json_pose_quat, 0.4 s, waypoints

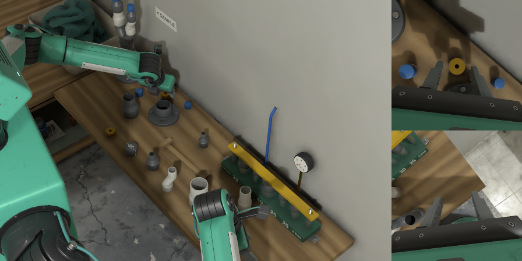R 526 -188 922, 41 -12 -90, -30 -95 -1, 55. L 640 532 790, 35 29 -89, 65 -76 1, 51. Base. Camera 49 -854 2190, 31 61 -73, 89 -46 -1
{"right": {"position": [0.526, -0.188, 0.922], "rotation": [0.027, 0.965, -0.148, 0.217], "gripper": 0.055}, "left": {"position": [0.640, 0.532, 0.790], "rotation": [0.078, -0.911, -0.340, -0.220], "gripper": 0.051}, "base": [0.000, 0.000, 0.000]}

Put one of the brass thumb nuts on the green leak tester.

{"right": {"rotation": [0.027, 0.965, -0.149, 0.217]}, "left": {"position": [0.645, 0.536, 0.778], "rotation": [0.078, -0.911, -0.340, -0.221]}}
